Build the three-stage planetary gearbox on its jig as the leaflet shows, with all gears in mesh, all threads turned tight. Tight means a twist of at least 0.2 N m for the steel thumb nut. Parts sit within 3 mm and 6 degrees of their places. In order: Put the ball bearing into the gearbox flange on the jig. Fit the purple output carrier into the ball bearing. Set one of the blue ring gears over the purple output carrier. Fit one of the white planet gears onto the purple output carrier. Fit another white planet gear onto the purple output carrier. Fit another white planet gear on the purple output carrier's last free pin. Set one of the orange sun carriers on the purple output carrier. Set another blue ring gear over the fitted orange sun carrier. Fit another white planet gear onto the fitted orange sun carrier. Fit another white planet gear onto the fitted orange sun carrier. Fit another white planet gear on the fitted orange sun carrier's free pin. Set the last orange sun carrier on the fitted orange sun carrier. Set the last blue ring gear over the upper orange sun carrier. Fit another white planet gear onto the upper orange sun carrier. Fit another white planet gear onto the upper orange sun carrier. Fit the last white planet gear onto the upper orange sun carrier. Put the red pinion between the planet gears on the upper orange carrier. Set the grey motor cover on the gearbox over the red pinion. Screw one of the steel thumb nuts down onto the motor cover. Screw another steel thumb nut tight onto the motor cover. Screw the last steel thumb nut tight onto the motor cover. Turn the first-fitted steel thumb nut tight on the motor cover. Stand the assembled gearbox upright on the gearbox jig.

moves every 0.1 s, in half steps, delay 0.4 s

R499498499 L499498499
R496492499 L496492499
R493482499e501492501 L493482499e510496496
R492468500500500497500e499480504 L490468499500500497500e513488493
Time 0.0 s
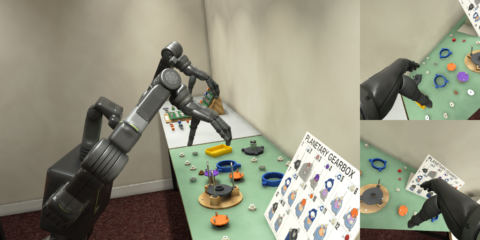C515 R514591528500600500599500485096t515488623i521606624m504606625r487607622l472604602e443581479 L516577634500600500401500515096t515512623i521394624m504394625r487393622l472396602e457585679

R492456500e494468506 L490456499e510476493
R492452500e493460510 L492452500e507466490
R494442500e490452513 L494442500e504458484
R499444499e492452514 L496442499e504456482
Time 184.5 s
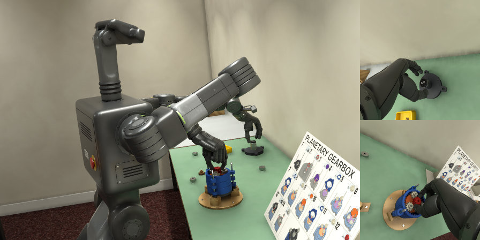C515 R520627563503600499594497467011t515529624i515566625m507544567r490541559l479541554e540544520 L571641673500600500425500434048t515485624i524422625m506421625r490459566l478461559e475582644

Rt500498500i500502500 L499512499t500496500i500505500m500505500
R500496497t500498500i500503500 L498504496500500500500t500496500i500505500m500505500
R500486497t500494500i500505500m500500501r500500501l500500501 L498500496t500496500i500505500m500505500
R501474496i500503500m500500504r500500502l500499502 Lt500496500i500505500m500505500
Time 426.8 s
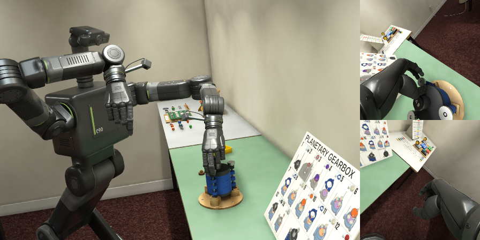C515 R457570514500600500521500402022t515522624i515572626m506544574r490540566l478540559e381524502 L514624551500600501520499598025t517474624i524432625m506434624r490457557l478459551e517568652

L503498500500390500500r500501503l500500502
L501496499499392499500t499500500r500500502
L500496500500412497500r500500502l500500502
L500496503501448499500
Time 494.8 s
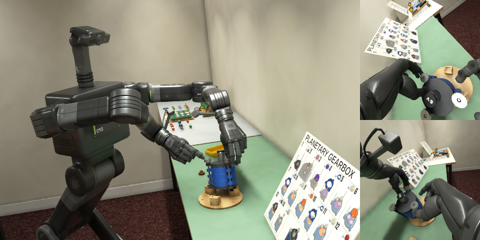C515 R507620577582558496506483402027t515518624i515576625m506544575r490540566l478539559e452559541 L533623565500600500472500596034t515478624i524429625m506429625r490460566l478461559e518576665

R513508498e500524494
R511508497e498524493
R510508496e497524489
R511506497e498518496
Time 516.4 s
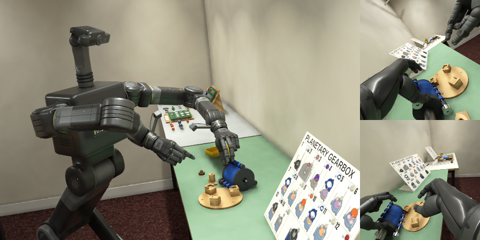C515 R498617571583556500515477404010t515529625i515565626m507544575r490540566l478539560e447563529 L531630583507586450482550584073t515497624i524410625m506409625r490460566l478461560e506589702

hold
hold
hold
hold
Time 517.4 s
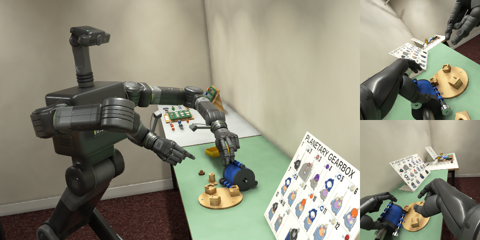C515 R498617571583556500515477404010t515529625i515565626m507544575r490540566l478539560e447563529 L531630583507586450482551584073t515497624i524410625m506409625r490460566l478461560e506589702

R499496499514504500500e497490497 L497486500t500501500i500499500m500499500
R499496499530508498500e493486490 L497472503t500504500i500496500m500496500
R499494499537512499500e490482485 L500460506i500496500
R499494499537512499500e490482487 L503458511500502500500
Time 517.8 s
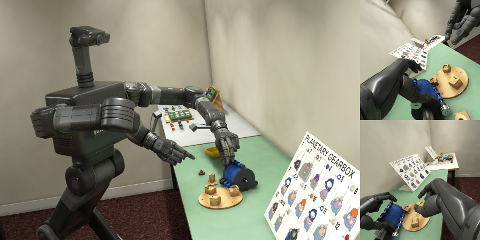C515 R498617571583556500515477404010t515529625i515565626m507544575r490540566l479539560e447563529 L531630583507586450482551584073t515497624i524410625m506409625r490460566l478461560e506589702

R499494499538512501500 L509454520
R500494500540512499500 L512452528500504500500
R499494499538512501500 L518452539500504500500
R499496499537512499500 L524458550500504500500
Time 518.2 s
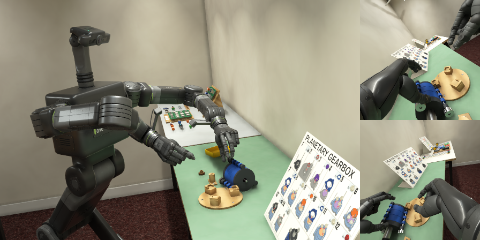C515 R498617571583555505511492401010t515529625i515565626m507544575r490540566l479539560e446561527 L531626584507586450482551584079t515500624i524406626m506406625r490460566l478461560e506588703

R499496499537512499500 L528466563500504500500
R500496500537510499500 L531474572500504500500e474486539
R500494500537510499500 L534484577500504500500
R497494500537512499500 L537490583500506500500
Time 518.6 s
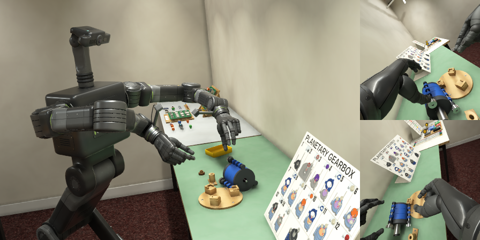C515 R498616572584553513501522403010t515529625i515565626m507544575r490540566l479539560e442562522 L535616591505586449484551585081t515501624i524406626m506406625r490460566l478461560e504584708

R499496499537512499500 L537502588
R499496499537512499500 L539510593500504500500
R499496499538512498500 L536518593500504500500
R497496500540510499500 L534522588501504499500
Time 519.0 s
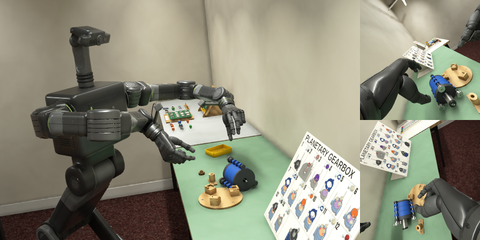C515 R499615572586548519493547412010t515529625i515565626m507544575r490540566l479539560e438566516 L542612606504586449487551585081t515501624i524406626m506406625r490460566l478461560e499582715

R497496500538510501500 L529524580501504499500
R499496499537512499500 L524524570
R499496499537512499500e477520483 L518524556500502500500
R500496500537512499500 L514520544500502500500
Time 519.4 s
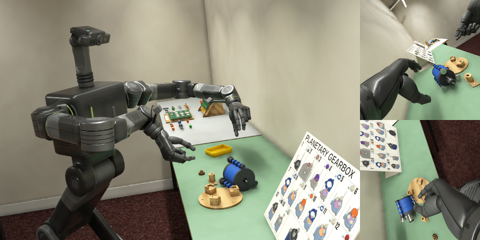C515 R499615572588541523487568428010t515529625i515565626m507544575r490540566l479539560e433571511 L550615625502586449489551585081t515501624i524406626m506406625r490460566l478461560e494581722

R500496500537510499500 L506512525
R499498499537510499500e473540485
R499496499538512498500
R497496500540512499500
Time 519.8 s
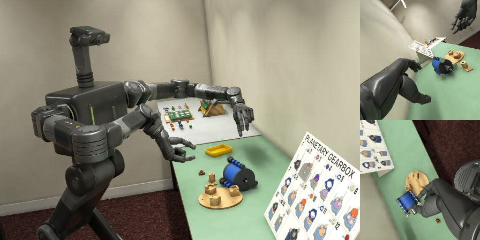C515 R499614572590535526482585450010t515529625i515565626m507544575r490540566l479539560e428576507 L555620638502586449491551585081t515501624i524406626m506406625r490460566l478461560e491580724

R499496501537512499500
R500496503537510499500
R500496503537512499500
R500496500537512499500
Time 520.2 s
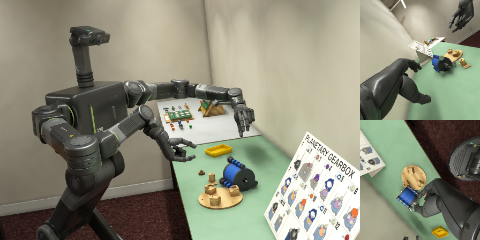C515 R500613573593527527480595475010t515529625i515565626m507544575r490540566l479539560e423583504 L556621640501586449491551586081t515501624i524406626m506406625r490460566l478461560e491580724

R497496500538512498500
R497496500538510498500
R499496501537510499500
R499496501537512499500
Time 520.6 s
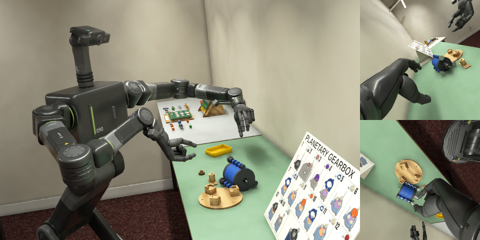C515 R500613573595520525479598502010t515529625i515565626m507544575r490540566l479539560e417589502 L556621640501586449491551586081t515501624i524406626m506406625r490460566l478461560e491580724

R500496503538512501500
R499496501537510499500
R499496499523506500500
hold
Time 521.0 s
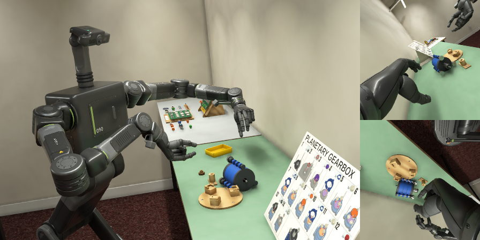C515 R500612573597513521481594529010t515529625i515565626m507544575r490540566l479539560e412596501 L556621640501586449491551586081t515501624i524406626m506406625r490460566l478461560e491580724

R499498501501500499500
hold
hold
hold
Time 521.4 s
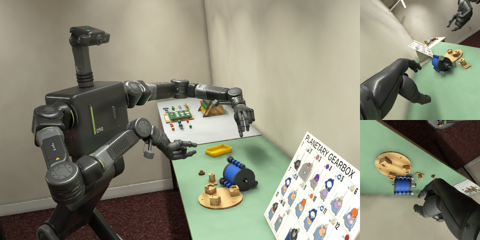C515 R501611573598509518483586549010t515529625i515565626m507544575r490540566l479539560e407601501 L556621640501586449491551586081t515501624i524406626m506406625r490460566l478461560e491580724

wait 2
R497498503501498501500
R499498510506496503500e506492500
R499498518510494504500e510492501
R499496524514494505500e511494503
R498496528517492508500e513496504
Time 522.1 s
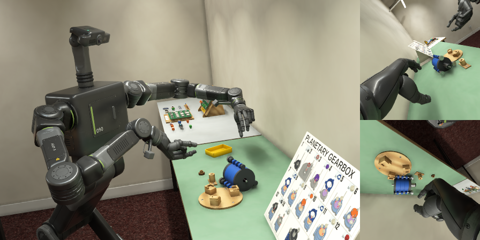C515 R501611574598509518483586549010t515529625i515565626m507544575r490540566l479539560e407602501 L556621640501586449491551586081t515501624i524406626m506406625r490460566l478461560e491580724

R498494534519490510500e516494504
R498490540524488509500e517494505
R499486544529488511500e520494508
R501482545530488512500e521494509
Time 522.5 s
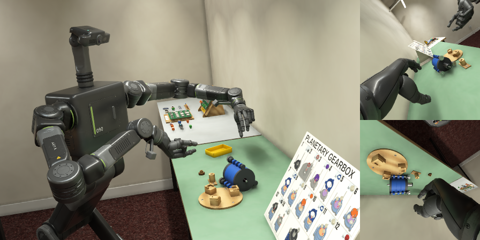C515 R501611577597510522479582553010t515529625i515565626m507544575r490540566l479539560e409601501 L556621640501586449491551586081t515501624i524406626m506406625r490460566l478461560e491580724

R502476547533488512500e523492511
R504470548537490513500e524490509
R509464545541492515500e526488511
R514458544544494515500e527488512
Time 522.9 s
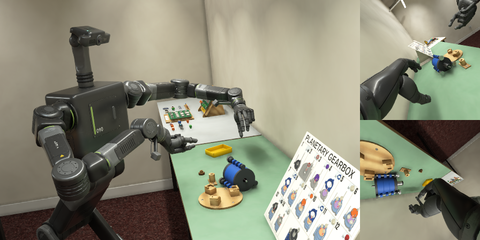C515 R501610586594513531470571564010t515529625i515565626m507544575r490540566l479539560e412599502 L556621640501586449491551586081t515501624i524406626m506406625r490460566l478461560e491580724

R519450541546498516500e529486514
R525448535547502517500e530488515
R532444528548506519500e530486515
R540444519550508520500e531484516
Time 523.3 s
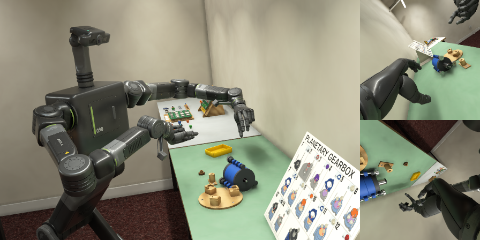C515 R502604596591512540459549577010t515529625i515565626m507544575r490540566l479539560e417597504 L556621640501586449491551586081t515501624i524406626m506406625r490460566l478461560e491580724

R548446510550512523500e530482518
R558450503549518524500e532484519
R565454496547524526500e532482522
R569464489544526529500e532480522
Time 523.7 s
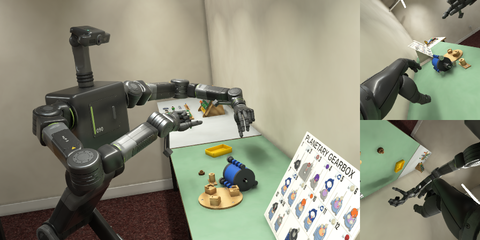C515 R508594603590509543456516588010t515529625i515565626m507544575r490540566l479539560e422594507 L556621640501586449491551586081t515501624i524406626m506406625r490460566l478461560e491580724

R572472480543530530500e532478522
R574486474539532535500
R573496470536534537500
R569504469533534538500e529476525
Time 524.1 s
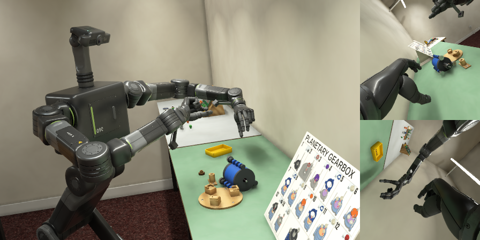C515 R518585604592510537465483592010t515529625i515565626m507544575r490540566l479539560e429591510 L556621640501586449491551586081t515501624i524406626m506406625r490460566l478461560e491580724

R563518466529536539500e526480525
R556530465525536543500e525482526
R547538468522534546500e526478528
R539544471519532546500e525476526
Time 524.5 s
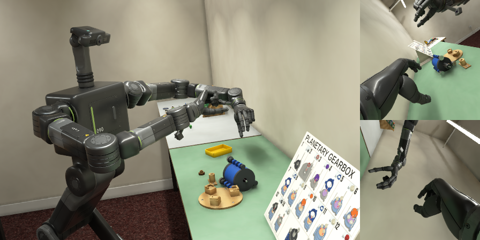C515 R536582599595526520496449586010t515529625i515565626m507544575r490540566l479539560e435586515 L556621640501586449491551586081t515501624i524406626m506406625r490460566l478461560e491580724

R528548474517530546500e525476526
R517550477514528546500e522476526
R507550481511526546500e520474525
R497548489509522545500e519478526
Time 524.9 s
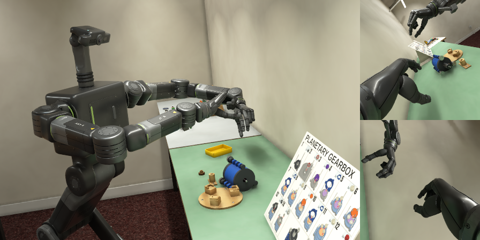C515 R548588591586551505533438571010t515529625i515565626m507544575r490540566l479539560e440582519 L556621640501586449491551586081t515501624i524406626m506406625r490460566l478461560e491580724

R490548493509518545500e517482525
R484538496509516542500e516480524
R479538499508514541500e516482524
R476530505506512537500e512482522
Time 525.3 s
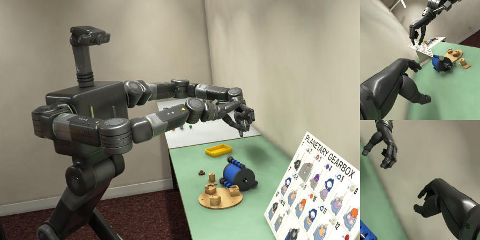C515 R552600586565576496564447556010t515529625i515565626m507544575r490540566l479539560e444577524 L556621640501586449491551586081t515501624i524406626m506406625r490460566l478461560e491580724

R473526508506508534500e510484521
R473520508506506531500e513484521
R473516508506506528500e510486518
R475512509505504524500e509490517
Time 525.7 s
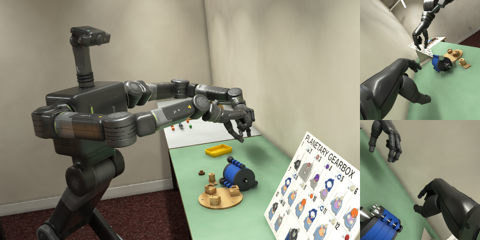C515 R549610585539592495583467544010t515529625i515565626m507544575r490540566l479539560e447573528 L556621640501586449491551586081t515501624i524406626m506406625r490460566l478461560e491580724

R479508508503502520500e507490515
R480506506503502517500e509494514
R483502506503502514500e507494513
R487500505
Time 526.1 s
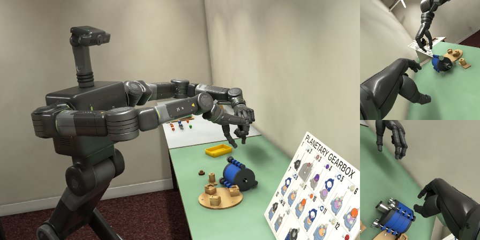C515 R543616587517598498591485538010t515529625i515565626m507544575r490540566l479539560e449570532 L556621640501586449491551586081t515501624i524406626m506406625r490460566l478461560e491580724

R493498502502500504500
hold
R497498500
hold
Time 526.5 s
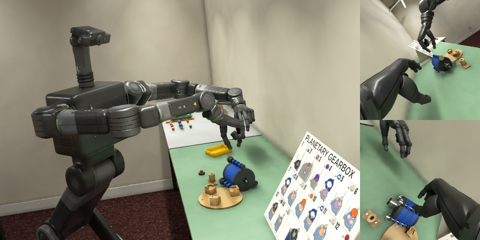C515 R539617589505600500593495537010t515529625i515565626m507544575r490540566l479539560e450569533 L556621640501586449491551586081t515501624i524406626m506406625r490460566l478461560e491580724

hold
hold
Rt500498500i500503500m500499501
Rt500489502i500513502m499501513r500500504l500499501
Rt500474502i502526502m498511534r499503529l501498516
